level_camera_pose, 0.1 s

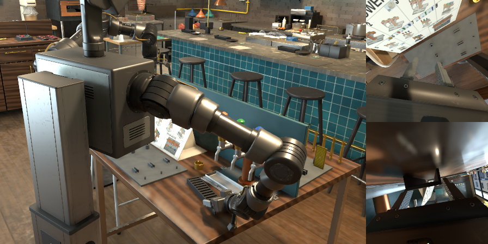R 144 788 1203, -37 44 82, -91 0 -41, 77. L -151 506 1727, 0 100 0, -10 0 -99, 44. Base. Camera 817, 1 36 93, 100 -2 0
R536697551463544582409500459077 L462626682500600500490500401044 B500500500

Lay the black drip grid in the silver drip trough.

R536697551463544582409500459047
